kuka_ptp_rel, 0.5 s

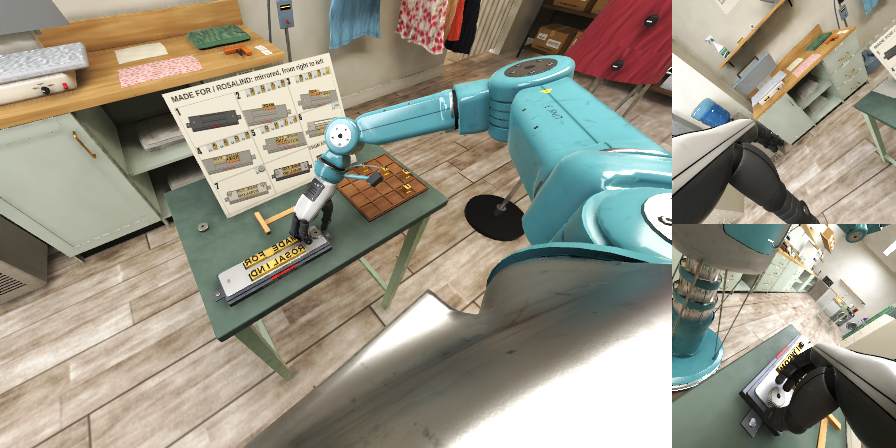R joints 90 58 -107 99 120 -50 -71, 426 -224 43, 0 0 -100, -7 100 0, 34, tips 15 22 125, 24 72 126, 6 71 125. L joints 104 56 -51 94 75 -105 30, 503 352 420, 0 0 -100, -100 0 0, 96, tips 15 12 123, 21 -106 124, 4 -106 125. Torso joints 331. Base. Head -38 52. Camera 119 -46 520, 49 -38 -79, -61 -79 0

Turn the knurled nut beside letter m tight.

R: PTP_REL {A1 0.20, A2 -19.77, A3 0.78, A4 -19.46, A5 -0.16, A6 -36.18, A7 -48.48}
R: GRIP(33.9)
L: PTP_REL {A1 0.15, A2 -0.04, A3 0.03, A4 -0.02, A5 0.03, A6 -0.13, A7 0.02}
